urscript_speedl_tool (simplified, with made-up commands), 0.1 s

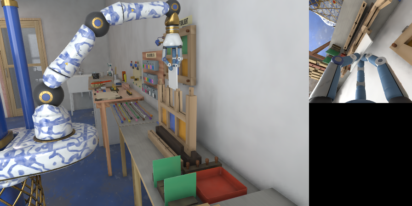R 84 62 981, 0 100 1, 96 0 29, 0, tips 0 -10 146, 5 4 145, -5 4 146. Base. Camera 1263, -1 22 97, 100 4 0

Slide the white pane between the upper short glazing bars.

speedl(in_tool([-0.001, 0.003, 0.013, 0.00, 0.00, 0.00]), a=5)
rq_move(186)
set_thumb([0.000, 0.000, 0.000])
set_index([0.000, 0.000, 0.000])
set_middle([0.000, 0.000, 0.000])
set_base([0.000, 0.000, 0.00])
